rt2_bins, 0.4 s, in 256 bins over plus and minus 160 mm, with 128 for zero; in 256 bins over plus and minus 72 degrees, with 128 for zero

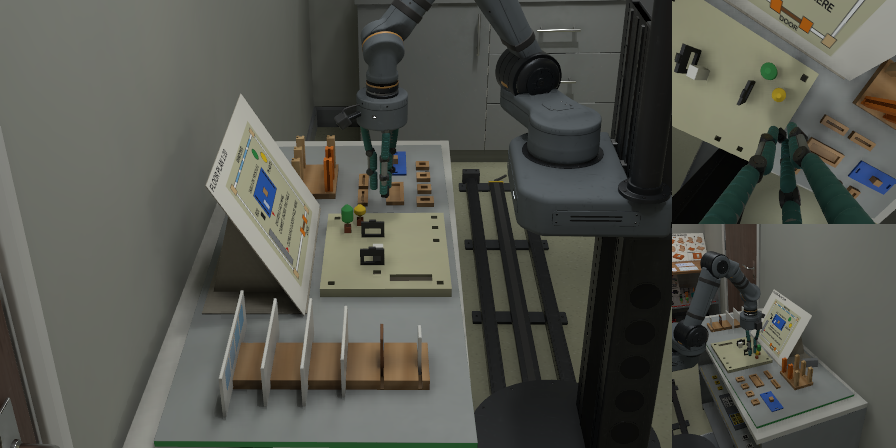R 411 -35 103, 2 0 -100, 96 -27 2, 17. Base. Camera 334 1670 958, 9 -87 -48, -100 -8 -4

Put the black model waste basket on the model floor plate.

0 127 178 137 128 128 185 227 128 128 128
